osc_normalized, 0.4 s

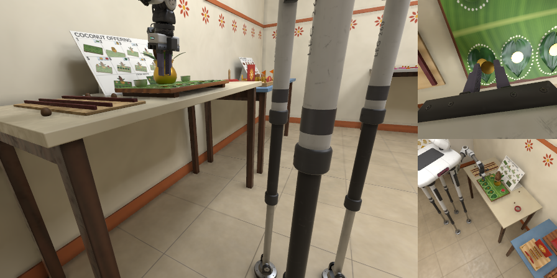R 512 -241 866, 13 -5 -99, -38 -92 -1, 26. Base. Camera 243 496 866, 15 -93 -33, -99 -14 -5

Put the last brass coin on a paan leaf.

[-0.310, -0.490, -0.007, 0.000, -0.007, -0.012, 0.64, 0.000, 0.000, 0.000]
